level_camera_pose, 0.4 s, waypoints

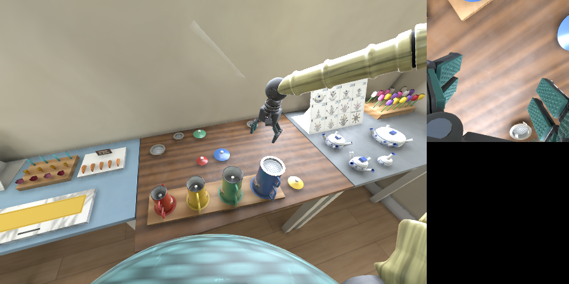R 244 524 570, 0 100 -1, -80 1 60, 98. Base. Camera 1490, 0 71 70, 100 0 0
R561631392500600499420501560098 B500500500

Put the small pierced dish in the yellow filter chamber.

R563647425500600500426500567098
